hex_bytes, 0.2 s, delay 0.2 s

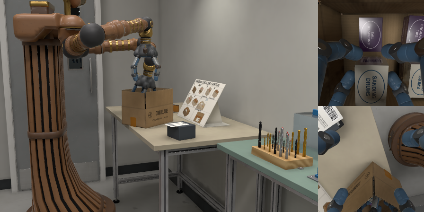R -71 139 1853, 0 100 0, -71 0 70, 132, tips 0 -76 179, 75 0 179, 0 76 179, -75 0 179. L -110 320 2152, -21 96 17, -9 -19 98, 57, tips 0 36 175, 31 0 174, 7 -41 177, -44 7 177. Base. Camera 467, 0 16 99, 100 0 0

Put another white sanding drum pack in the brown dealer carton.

80080080080080080052B8008008008008008008008008008008008007ED7E489280080080077A80091281493980082C81C6C28266D3807827800800800
